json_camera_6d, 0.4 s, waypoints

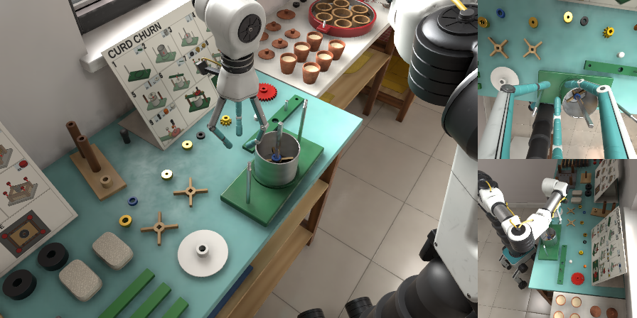R 1 -43 812, 2 65 76, 86 -39 32, 35, tips 0 -24 199, 21 12 199, -21 12 200. Base. Camera 1556, 0 -65 -76
{"arm": {"position": [0.001, -0.043, 0.812], "rotation": [-0.505, -0.654, 0.563, 0.863, -0.394, 0.316], "gripper": 0.035, "thumb": [0.000, -0.024, 0.199], "index": [0.021, 0.012, 0.199], "middle": [-0.021, 0.012, 0.200]}, "base": [0.000, 0.000, 0.000]}

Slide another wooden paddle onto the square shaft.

{"arm": {"position": [-0.127, 0.068, 0.880], "rotation": [-0.764, -0.492, 0.417, 0.645, -0.584, 0.492], "gripper": 0.038, "thumb": [0.000, -0.026, 0.199], "index": [0.023, 0.013, 0.199], "middle": [-0.022, 0.012, 0.200]}, "base": [0.000, 0.000, 0.000]}
